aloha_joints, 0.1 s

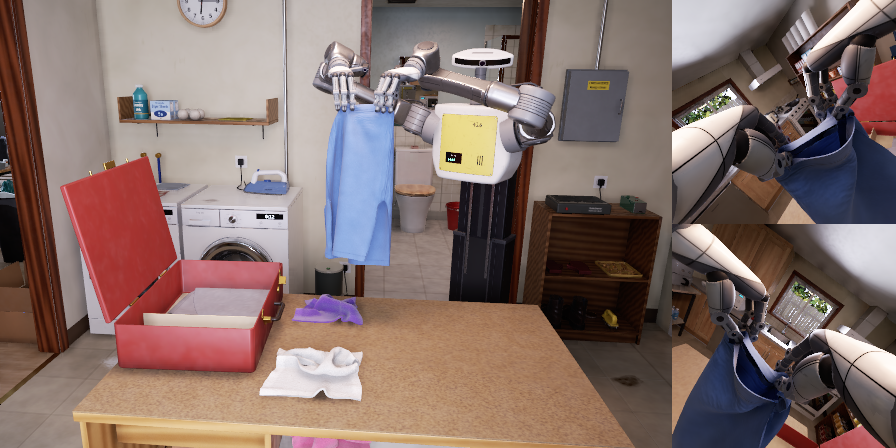R joints 105 70 -78 107 91 -40 32, 705 -120 649, 26 27 -93, 73 58 37, 0, tips 19 50 132, 29 64 137, 7 62 137, -12 53 131. L joints 96 39 -58 110 48 -97 82, 677 -11 647, 37 -5 -93, -93 2 -37, 0, tips 19 -53 130, 27 -65 136, 7 -64 136, -11 -57 132. Torso joints 864. Base. Camera 1964 829 729, -76 -59 -27, -62 79 1
[1.672, 0.688, -1.010, 1.922, 0.830, -1.688, 1.435, 0.00, 0.019, -0.053, 0.130, 0.027, -0.065, 0.136, 0.007, -0.064, 0.136, -0.011, -0.057, 0.132, 1.831, 1.226, -1.369, 1.861, 1.587, -0.694, 0.557, 0.00, 0.019, 0.050, 0.132, 0.029, 0.064, 0.137, 0.007, 0.062, 0.137, -0.012, 0.053, 0.131, 0.864, 0.000, 0.000, 0.000]

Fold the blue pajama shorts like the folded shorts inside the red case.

[1.672, 0.688, -1.010, 1.921, 0.830, -1.689, 1.435, 0.00, 0.022, -0.081, 0.114, 0.021, -0.039, 0.124, 0.006, -0.050, 0.129, -0.011, -0.056, 0.132, 1.831, 1.226, -1.368, 1.859, 1.590, -0.694, 0.553, 0.00, 0.023, 0.084, 0.111, 0.020, 0.036, 0.124, 0.005, 0.047, 0.128, -0.012, 0.053, 0.131, 0.864, 0.030, -0.057, 0.038]
